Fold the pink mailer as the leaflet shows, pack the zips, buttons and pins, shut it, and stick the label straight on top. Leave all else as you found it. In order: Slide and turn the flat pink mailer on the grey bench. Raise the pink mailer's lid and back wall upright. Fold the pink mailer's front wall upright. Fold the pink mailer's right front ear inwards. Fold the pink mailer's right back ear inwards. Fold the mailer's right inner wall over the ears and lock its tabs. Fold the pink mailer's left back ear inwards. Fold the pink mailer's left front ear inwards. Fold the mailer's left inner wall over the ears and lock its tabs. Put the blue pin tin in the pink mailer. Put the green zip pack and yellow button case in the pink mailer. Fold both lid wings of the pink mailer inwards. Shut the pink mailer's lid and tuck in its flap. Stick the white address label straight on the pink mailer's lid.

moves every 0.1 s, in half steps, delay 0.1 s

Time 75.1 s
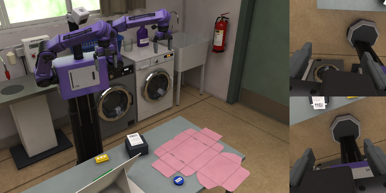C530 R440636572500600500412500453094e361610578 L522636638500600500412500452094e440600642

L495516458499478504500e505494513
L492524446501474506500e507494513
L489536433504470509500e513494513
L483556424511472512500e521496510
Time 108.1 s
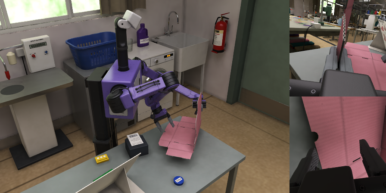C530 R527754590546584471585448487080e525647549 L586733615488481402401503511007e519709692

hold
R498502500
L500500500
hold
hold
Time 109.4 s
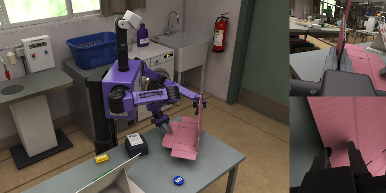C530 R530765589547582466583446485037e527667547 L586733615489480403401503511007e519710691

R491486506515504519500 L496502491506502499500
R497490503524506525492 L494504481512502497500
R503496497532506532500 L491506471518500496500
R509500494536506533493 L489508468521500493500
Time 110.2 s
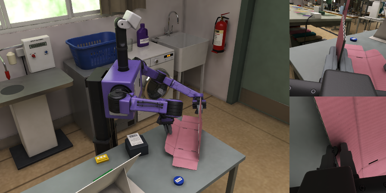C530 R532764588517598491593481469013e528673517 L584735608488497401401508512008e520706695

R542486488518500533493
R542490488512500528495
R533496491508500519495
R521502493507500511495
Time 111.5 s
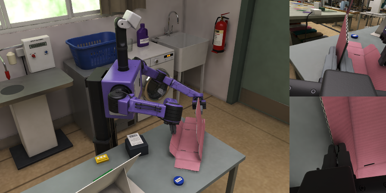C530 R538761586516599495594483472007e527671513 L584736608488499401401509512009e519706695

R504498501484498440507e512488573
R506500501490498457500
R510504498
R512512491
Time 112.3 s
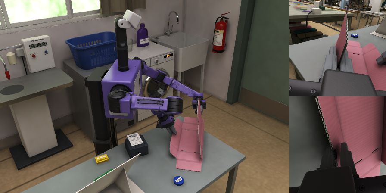C530 R539763584550586486582448477014e529669524 L584736607488500401401508512009e519705695

R505510495500500498486
hold
R504502499
R504500499
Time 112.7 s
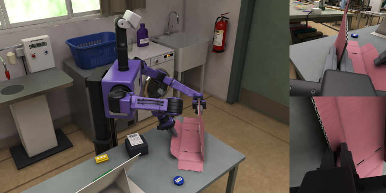C530 R540765583550585485582448477014e529670524 L584736608488500401401509512009e519705695

hold
hold
hold
hold
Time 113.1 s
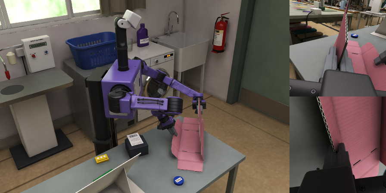C530 R541763583553583485581445479005e529669524 L584736608488500401401509512008e519705695

hold
hold
R502502498507494513500 L500500498
R507494494507488521500 L502500498501502504500
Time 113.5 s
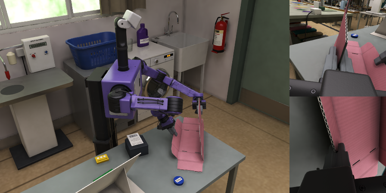C530 R541763583554583484580444479004e529669525 L584736607488500401401508512008e519706695

R508492490509486533500e490484430 L503498497
R510492488513490540500e487486425 L505498495
R510494488514494544500e486492429
R508496488515496548500e484500440 L505500497499502504500
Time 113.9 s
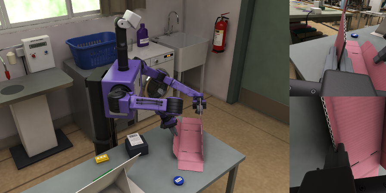C530 R542762581539591490590459484003e527667515 L585735607488500401401508512008e520706695

R508498490515498548500e486502446
R506500490513498550500e485512452 L506502499501502506500
R506502490513500550500 L506502499
R506502490513500548500 L506504501501502504500
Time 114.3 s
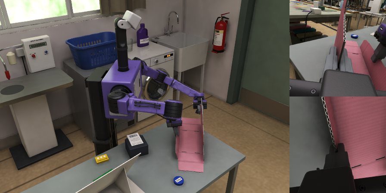C530 R543761580515599495598485485003e525667508 L585735607487500401401506513007e521705693

R505504493512502534500 L504504501
R501504496509502521500
hold
hold
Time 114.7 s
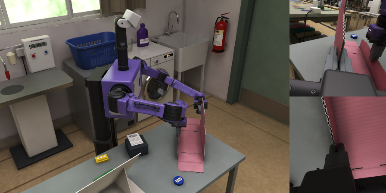C530 R544760579498600498599501486003e525668507 L586735607487500401401505513007e522705693

hold
hold
R507508496509504531500 L515506501501500512500
R520510496511504557500e501546514 L529510500503500522500
R527514494514504579500e504568538 L542512497505500530500
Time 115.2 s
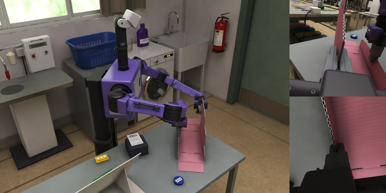C530 R545760579495600498599505486003e525669507 L586735607487500401401504513007e522705692

R534516494513506583500e510576570 L549516497504500534500
R530520497511508577500e508574588 L545516498503500532500
R527520500509508568500e501574604 L539516499504500528500
R521518501506508554500 L531514501503500524500
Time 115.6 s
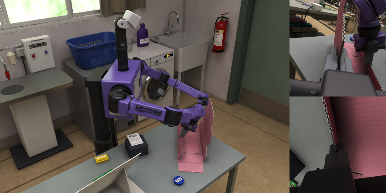C530 R550762577447585505584553489003e526683521 L594736605487500401402485513007e528705685

R509512504502506520500 L521512501504500518500
R499502504497508486500 L508508500502502508495
R489496505495508458500 L500502500500504502495
R480494504490508439500 L498502500
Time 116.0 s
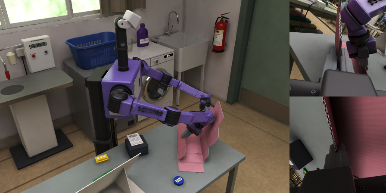C530 R551763577439579507578562490003e526683522 L597737605487500401404475512007e530704681

R474494504489506425500e495420405
R470496505489506416500e490422418 L502504502
R466500506488504412523e492422446
R475498499493502432500e494438466
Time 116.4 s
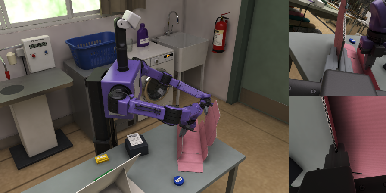C530 R547761578470595503594530487003e526674511 L597737605487500401404475513007e530704681

R487496495497498462500e496462482
R500482516e501478504
R502472547e512486534
R509472578e519492565
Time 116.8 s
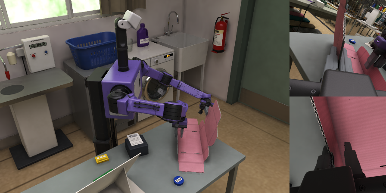C530 R545760578499600500599501486026e525666506 L597737605487500401404475513007e530705681

R519478594e522500579 L500504502500500498500
R532488577e516508570 L500504502
R543494546e510510545
R551504515e503514522
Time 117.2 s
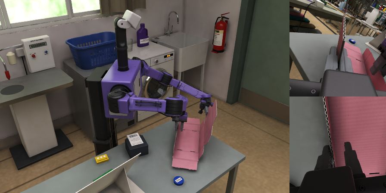C530 R547757590499600500599501487026e528666517 L597737605486500401404475513007e530704681

R553512498e503518514
R552520494e500522510 Le500500498
R550526495e501526512
R546530496e498526511
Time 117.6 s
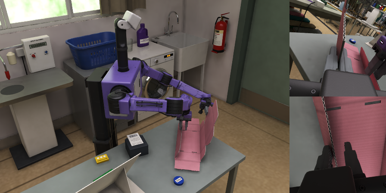C530 R556758592498600500599502486026e528669521 L597737606487500401404476513007e530705681

R538534496e499528513 Le499500496
R530532495
R524530497
R522532497
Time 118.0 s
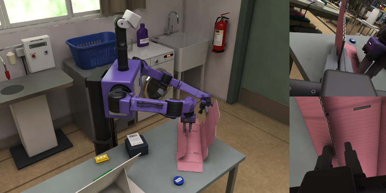C530 R561762591498600500599502487027e528672523 L597737605487501401404476513007e530704681

R522534497
R520536496499500496500
R520538496
R520538496
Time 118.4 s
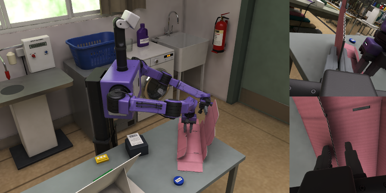C530 R562762591497600500599503487028e528673524 L596737606487501401404476513007e530704681

R520538496
R518540496
R518540496
R518540496 L496508499499500494500
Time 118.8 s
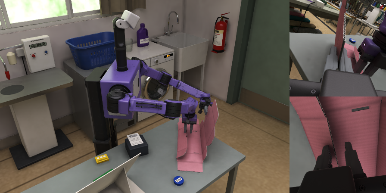C530 R562763591497600500599503487028e528674524 L596737606487501401404477513007e530704681

R518540496 L483506498500500482500
R508506500500500502500 L510508500500500502500 B500500500
hold
L522510499
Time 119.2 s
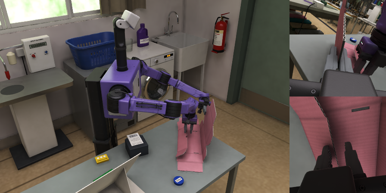C530 R562763591496600501599504487027e528674524 L594736606487501401403481512007e529705684

hold
hold
hold
L479504499498502484500
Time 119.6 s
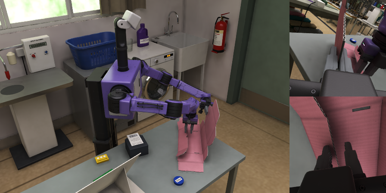C530 R563763591495600501599505487027e528674524 L597737606487501401404477512007e530704682

L461504499499502467500
L442506497500502455500
L436508496500502453500
L450510495502504465500
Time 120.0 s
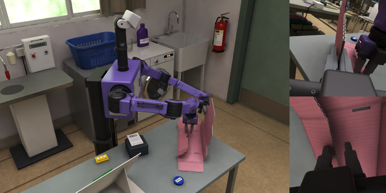C530 R563763591495600501599505487027e528674524 L593736606487502401401490512007e527704687

L470512492
hold
hold
hold
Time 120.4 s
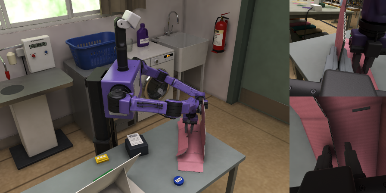C530 R563763591496600500599504487027e528674524 L587736607487503401401506513007e523704693

hold
R508516498500500492500 L497512488502502502500
R510524498499500488500
R512524497499500488500
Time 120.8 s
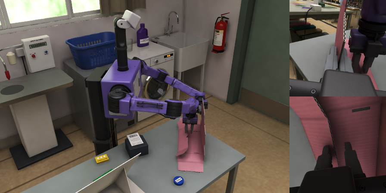C530 R563763591497600500599503487027e528674524 L587736607487503401401506513007e523704693

R510526498
hold
R510528498
R510528498
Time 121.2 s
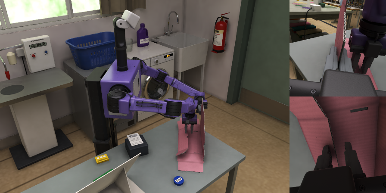C530 R564764591501600500599499487027e528673524 L586736607487503401401506513007e522704693

R510528498
R510528498
hold
R510526498499502496500
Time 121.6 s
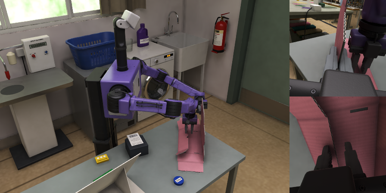C530 R564764591500600500599500487027e528673524 L586736607487503401401506513007e522704693

hold
hold
hold
hold
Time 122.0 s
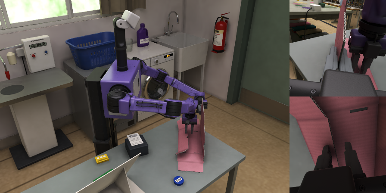C530 R564764591501600500599499487027e528673524 L586736607487503401401506513007e522704693

hold
R508526498
R510528498
hold
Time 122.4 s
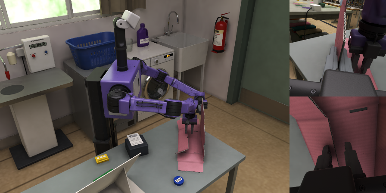C530 R564764591501600500599499487027e528673524 L586736607487503401401506513007e522704693

R510528498
R510530498
hold
hold
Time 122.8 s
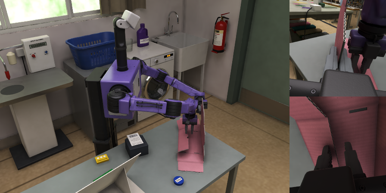C530 R564765591501600500599499487027e528674525 L586736607487503401401506513007e522704693

hold
R508526498
hold
hold
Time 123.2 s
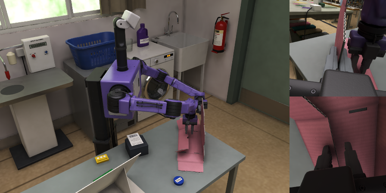C530 R564765591501600500599499487027e528674525 L586736607487503401401506513007e522704693

R508526498
R508526498
R508528498
R508528498
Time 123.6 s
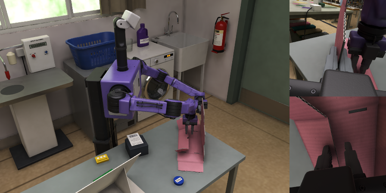C530 R564765591501600500599499487027e528674525 L586736607487503401401506513007e522704693

hold
hold
hold
hold
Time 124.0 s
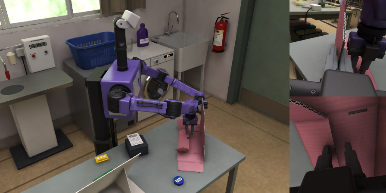C530 R565766591501600500599499487027e528674525 L586736607487503401401506513007e522704693

hold
hold
hold
R497500497500500498504e501500496
